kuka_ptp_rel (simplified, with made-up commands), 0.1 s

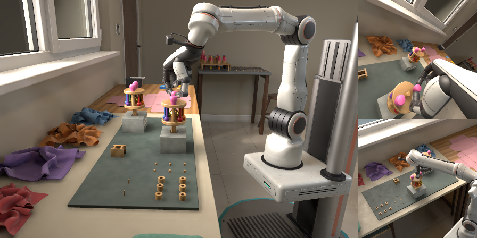R joints -15 -4 97 -70 105 57, 529 -6 189, 0 0 -100, 30 -95 0, 10, tips 24 43 155, 25 85 157, 9 64 90, -14 60 79, -31 60 72. Torso joints 244. Base. Camera 745 937 410, -23 -93 -30, -97 23 1

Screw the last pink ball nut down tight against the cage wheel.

PTP_REL {A1 0.14, A2 -0.60, A3 0.66, A4 0.65, A5 -1.40, A6 -0.53}
GRIP(12.1)
SET_thumb({thumb_x -0.1, thumb_y -0.9, thumb_z -0.3})
SET_index({index_x -0.1, index_y 0.9, index_z -0.3})
SET_ring({ring_x 0.2, ring_y 0.7, ring_z 1.1})
